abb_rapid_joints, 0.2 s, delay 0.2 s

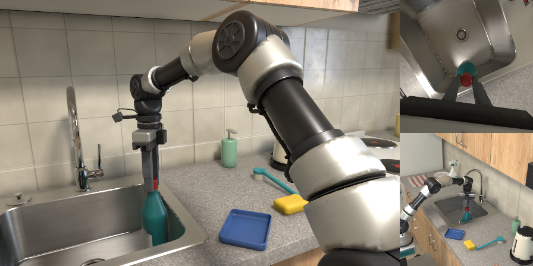R joints 5 41 22 68 -14 73 -39, 616 89 84, 0 2 -100, 82 -57 -1, 35. Torso joints 157. Camera -97 255 392, 89 -40 -22, -41 -91 -2
MoveAbsJ [4.8,41.5,22.5,68.5,-14.3,72.5,-38.8], vmax, fine, tool0;
g_MoveTo 34.6;
Set_torso [157.3];

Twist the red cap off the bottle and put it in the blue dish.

MoveAbsJ [10.5,43.9,33.7,68.2,-23.4,74.3,-93.0], vmax, fine, tool0;
g_MoveTo 0.3;
